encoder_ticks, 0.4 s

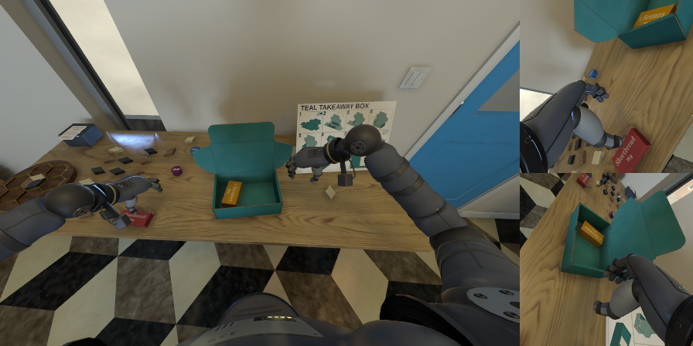R joints 33 47 -26 120 68 -81 -21, 479 -190 167, 15 -8 -99, 44 90 0, 50, tips 15 14 124, 21 79 125, 4 79 125, -13 80 122, -27 82 109. L joints 24 79 -40 122 50 -45 10, 483 339 113, 20 21 -96, -82 56 -5, 79, tips 15 0 124, 24 -93 126, 6 -94 126, -10 -41 66, -22 -39 60. Torso joints 786. Base. Head -6 49. Camera 127 -7 614, 65 -7 -76, -11 -99 0
2422,2584,1753,3414,2821,1131,1804,50,15,14,124,21,79,125,4,79,125,-13,80,122,-27,82,109,2322,2946,1597,3438,2614,1534,2166,79,15,0,124,24,-93,126,6,-94,126,-10,-41,66,-22,-39,60,786,0,0,2048,1978,2606

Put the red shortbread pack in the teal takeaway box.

2423,2583,1752,3413,2820,1130,1803,50,15,15,124,21,79,125,4,79,126,-13,80,121,-28,81,110,2189,3010,1588,3403,2332,1588,2536,79,15,0,124,24,-94,126,6,-94,126,-10,-41,65,-21,-39,59,786,0,0,2048,1978,2606
